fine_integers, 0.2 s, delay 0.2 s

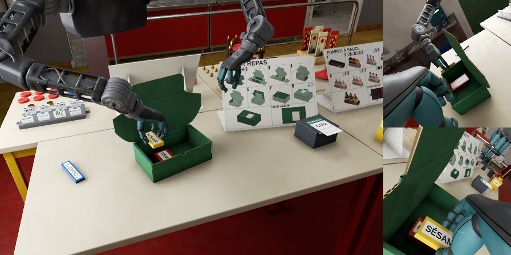R 500 -129 938, -1 0 -100, 12 99 0, 35, tips 15 21 124, 24 70 125, 6 71 125, -10 43 56. L 545 182 1048, 0 -7 -100, 12 99 -7, 30, tips 15 -24 125, 24 -69 125, 6 -69 125, -10 -40 66. Base. Camera 1238 -548 1474, -67 53 -51, 63 77 -3
50007,-12897,93787,-1935,-31294,32,3492,1477,2053,12415,2378,7031,12528,616,7059,12519,-996,4264,5601,54477,18241,104793,1916,31319,-1091,3042,1470,-2394,12489,2392,-6921,12509,609,-6950,12517,-969,-3997,6596,0,0,0

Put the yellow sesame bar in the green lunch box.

50592,-8247,93743,-1956,-31386,-2,2022,1587,3742,12035,2266,6076,12326,638,6184,12245,-992,4225,5620,54485,18242,104819,1898,31310,-1085,3049,1497,-2485,12443,2385,-6988,12557,608,-6912,12540,-969,-4005,6655,6,13,-1
